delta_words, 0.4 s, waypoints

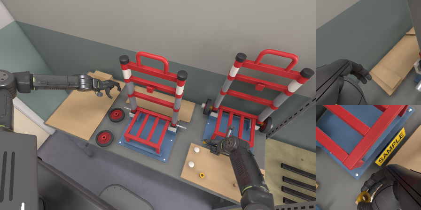R 245 805 325, -71 53 47, 57 82 -6, 16, tips 12 23 104, 20 50 105, 5 52 105, -8 36 47, -18 35 42. L -244 756 597, 19 98 -1, -60 11 -80, 51, tips 13 -7 104, 20 -71 106, 5 -72 105, -9 -34 55, -18 -33 50. Base. Camera 890, 0 83 56, 100 0 0

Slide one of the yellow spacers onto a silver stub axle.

R left 33 down 4 away 31 tipaway 10 ccw 2 tipleft 18 close 15t502512497i498495498m500495498r500499500l501499501 L right 0t500500500i500500500m500500500r500500500l500500500 B500500500
